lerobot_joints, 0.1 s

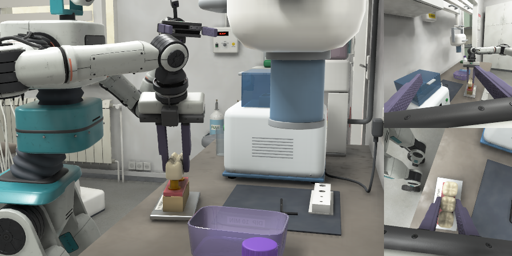R joints 78 79 -74 111 -73 83 -57, 393 -306 939, 0 36 -93, 100 -2 0, 33. L joints 30 40 20 125 -67 78 -13, 395 174 1230, 35 -93 -7, -93 -35 7, 128. Torso joints 343. Base. Camera 512 -1358 1203, -8 98 -17, 100 8 -1
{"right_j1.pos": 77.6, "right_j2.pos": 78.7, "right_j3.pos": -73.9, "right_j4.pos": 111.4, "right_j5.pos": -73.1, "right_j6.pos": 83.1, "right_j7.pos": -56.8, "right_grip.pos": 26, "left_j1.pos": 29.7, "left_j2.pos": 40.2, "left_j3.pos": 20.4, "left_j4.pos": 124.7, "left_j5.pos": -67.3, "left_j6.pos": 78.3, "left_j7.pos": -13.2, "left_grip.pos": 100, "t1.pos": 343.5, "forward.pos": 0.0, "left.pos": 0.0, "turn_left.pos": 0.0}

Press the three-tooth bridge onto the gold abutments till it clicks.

{"right_j1.pos": 77.3, "right_j2.pos": 78.9, "right_j3.pos": -74.0, "right_j4.pos": 111.2, "right_j5.pos": -73.2, "right_j6.pos": 82.9, "right_j7.pos": -57.2, "right_grip.pos": 0, "left_j1.pos": 29.7, "left_j2.pos": 40.2, "left_j3.pos": 20.4, "left_j4.pos": 124.7, "left_j5.pos": -67.3, "left_j6.pos": 78.3, "left_j7.pos": -13.2, "left_grip.pos": 100, "t1.pos": 343.5, "forward.pos": 0.0, "left.pos": 0.0, "turn_left.pos": 0.0}
